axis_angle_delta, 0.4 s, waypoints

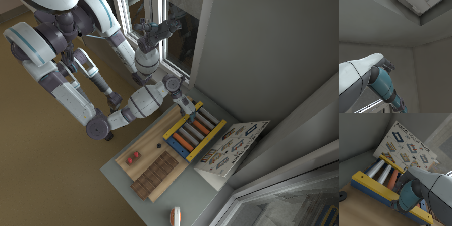R 771 162 881, 6 -6 -100, 99 -11 6, 26, tips 21 34 153, 30 80 155, 6 81 155. L 585 126 1449, 18 -66 73, -78 -55 -30, 119, tips 21 14 152, 30 -130 154, 6 -130 154. Base. Camera 1028 -362 1937, -29 39 -87, 78 62 2

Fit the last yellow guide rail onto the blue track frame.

right position: 0.0 0.0 2.1; rotation: -0.25 0.78 0.57 0.1; gripper: 3.3; thumb: 0.0 -0.2 0.0; index: 0.0 0.4 0.0; middle: 0.0 0.4 0.0
left position: 0.0 0.0 0.0; thumb: 0.0 0.0 0.0; index: 0.0 0.0 0.0; middle: 0.0 0.0 0.0
base: 0.0 0.0 0.0
